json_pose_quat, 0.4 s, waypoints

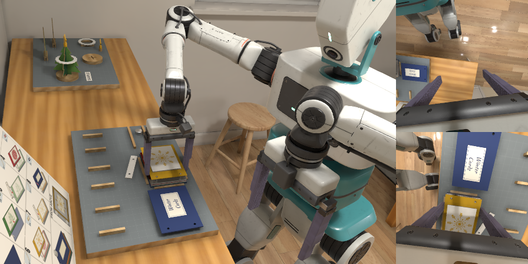R 365 -263 59, 0 0 -100, 96 -26 0, 107. L 400 183 260, 0 0 -100, 0 100 0, 128. Base. Camera 872 478 792, -53 -65 -55, -82 56 12
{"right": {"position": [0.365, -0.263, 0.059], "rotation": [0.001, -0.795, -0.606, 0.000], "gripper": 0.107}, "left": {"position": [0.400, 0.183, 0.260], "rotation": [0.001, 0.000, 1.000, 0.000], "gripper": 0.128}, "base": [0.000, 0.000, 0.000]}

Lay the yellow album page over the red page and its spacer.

{"right": {"position": [0.364, -0.263, 0.050], "rotation": [0.001, -0.795, -0.606, -0.001], "gripper": 0.102}}
